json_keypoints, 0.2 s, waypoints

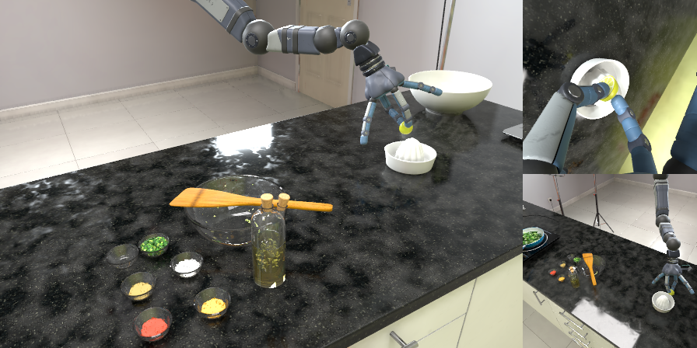R 566 372 99, 48 31 -82, 86 -32 39, 9, tips 0 -12 147, 115 0 128, 0 13 148, -116 0 128. Base. Camera 1276 -421 512, -77 41 -48, 48 87 -3
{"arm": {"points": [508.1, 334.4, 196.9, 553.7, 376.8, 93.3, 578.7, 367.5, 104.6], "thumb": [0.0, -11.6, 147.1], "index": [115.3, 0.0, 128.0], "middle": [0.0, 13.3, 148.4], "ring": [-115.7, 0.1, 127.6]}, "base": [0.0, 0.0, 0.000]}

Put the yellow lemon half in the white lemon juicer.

{"arm": {"points": [510.3, 335.2, 174.9, 558.6, 375.2, 72.1, 575.9, 368.8, 79.7], "thumb": [0.0, -9.5, 146.2], "index": [115.6, 0.0, 128.2], "middle": [0.0, 9.7, 146.9], "ring": [-115.2, 0.0, 127.0]}}
